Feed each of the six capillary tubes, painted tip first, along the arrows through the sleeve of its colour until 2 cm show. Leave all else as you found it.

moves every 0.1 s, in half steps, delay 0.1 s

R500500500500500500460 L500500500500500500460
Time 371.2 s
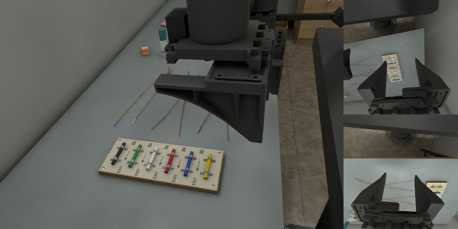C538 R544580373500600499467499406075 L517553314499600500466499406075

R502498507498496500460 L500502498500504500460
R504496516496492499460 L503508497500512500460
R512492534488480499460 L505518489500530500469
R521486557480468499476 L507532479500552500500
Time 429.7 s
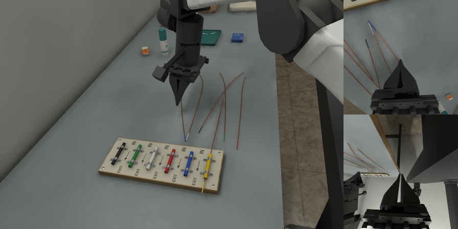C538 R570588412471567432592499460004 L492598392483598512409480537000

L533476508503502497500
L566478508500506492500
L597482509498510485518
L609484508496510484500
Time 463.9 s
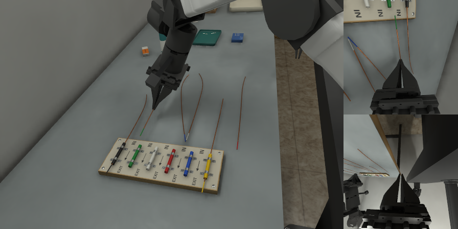C538 R570588412471567432592499460004 L478596387458590514413456521001

hold
L498506493499500498500
L499522487495500495500
L502528484496500493500
L502530484496502493500
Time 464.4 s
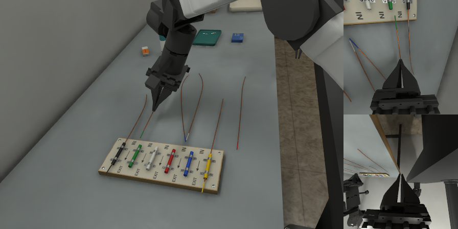C538 R570588412471567432592499460004 L477597386459590513412457521001

L504530483494502492500
L504530483
L503526486495500495500
L505524489
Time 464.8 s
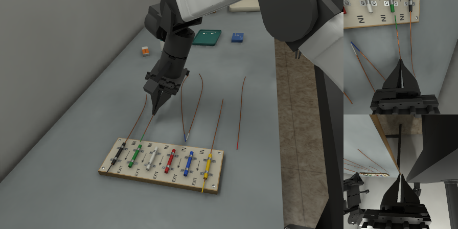C538 R570588412471567432592499460004 L477599384461591513411459521001

hold
hold
hold
L499506496501498496500
L499498498505494497500
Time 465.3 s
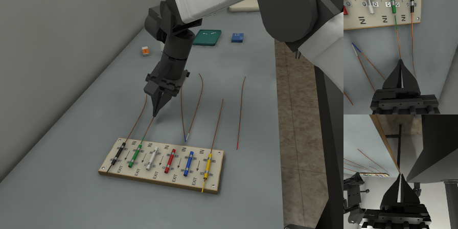C538 R570588412471567432592499460004 L478599384461591512411459521001

L499496498505494497500
L498496500504496499500
L491496494502494500500
L486494488501492502500
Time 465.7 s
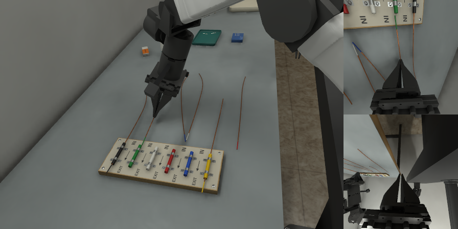C538 R570588412471567432592499460004 L477600383462592513410460519001

L486494488501492502500
L488494491
L490494491500494502500
hold
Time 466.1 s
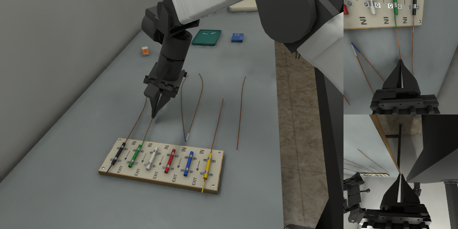C538 R570588412471567432592499460004 L477600383461591513410460516001

hold
hold
L503494505500504500500
L514496518500510500500
L514496518500510500500
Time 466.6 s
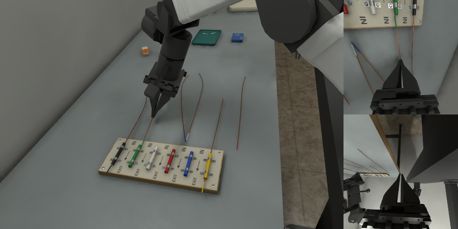C538 R570588412471567432592499460004 L477599383461591513410460516001

hold
L504496507500506500500
L503494505500506502500
L502494507500506502500
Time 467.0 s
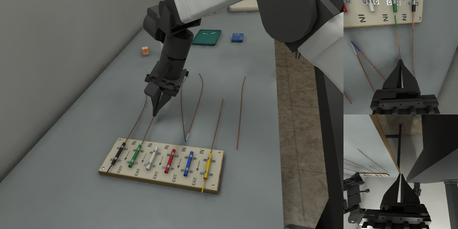C538 R570588412471567432592499460004 L478599385462591514411460520001

hold
L503494505500504502500
hold
hold
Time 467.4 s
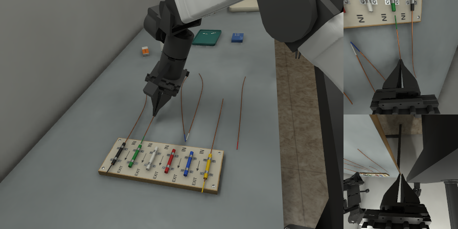C538 R570588412471567432592499460004 L478599385462591514411460522001

hold
L491492494501494502500
L483492486501488502500
L486492488501490502500
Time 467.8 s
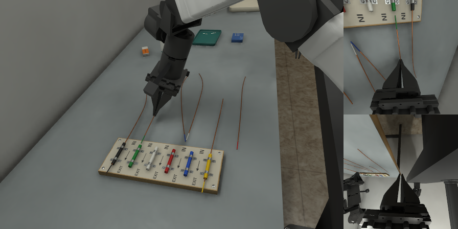C538 R570588412471567432592499460004 L477599384461591513411459520001

L487490493501492502500
hold
L491492496
hold
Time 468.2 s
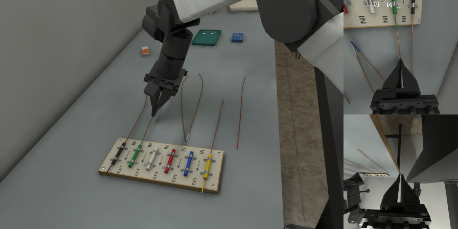C538 R570588412471567432592499460004 L477599383461591513410459517001

hold
L495496497502498500500
L495498497502498499500
L492496492502496500500
L488494489501492502500
L488494489501492502500
